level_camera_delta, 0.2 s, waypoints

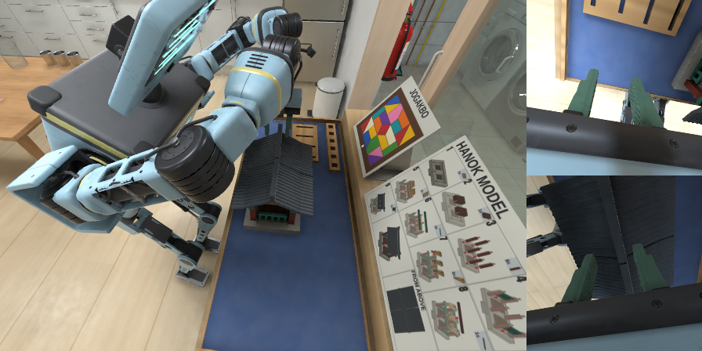R 36 433 529, 0 100 0, 99 0 -12, 45. L 72 473 812, 0 100 0, -12 0 -99, 39. Base. Camera 1506, -1 76 65, 100 1 0

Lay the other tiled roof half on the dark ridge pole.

R488486454500500500505 L500500499500500500500 B500500500
